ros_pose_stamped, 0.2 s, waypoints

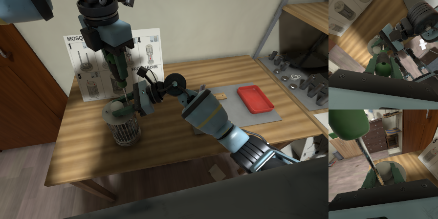R 512 75 946, 1 95 -31, 100 -2 -1, 40. L 507 35 1096, 1 -1 -100, -80 -60 -1, 33. Base. Head -12 52. Camera 172 -15 1338, 60 -13 -79, -21 -98 0
right_pose: {position: {x: 0.5116, y: 0.0750, z: 0.9456}, orientation: {x: -0.579, y: -0.564, z: -0.416, w: 0.416}}
right_gripper: {position: 0.0402}
left_pose: {position: {x: 0.5068, y: 0.0352, z: 1.0963}, orientation: {x: -0.894, y: 0.448, z: -0.007, w: 0.001}}
left_gripper: {position: 0.0325}
base: {forward: 0.0000, left: 0.0000, turn_left: 0.000}
head: {pan: -0.209, tilt: 0.909}

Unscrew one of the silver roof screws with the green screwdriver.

right_pose: {position: {x: 0.5113, y: 0.0748, z: 0.9458}, orientation: {x: -0.578, y: -0.564, z: -0.417, w: 0.416}}
right_gripper: {position: 0.0012}
left_pose: {position: {x: 0.5078, y: 0.0351, z: 1.0962}, orientation: {x: -0.762, y: 0.647, z: -0.007, w: -0.001}}
left_gripper: {position: 0.0002}
base: {forward: -0.0001, left: 0.0000, turn_left: 0.000}
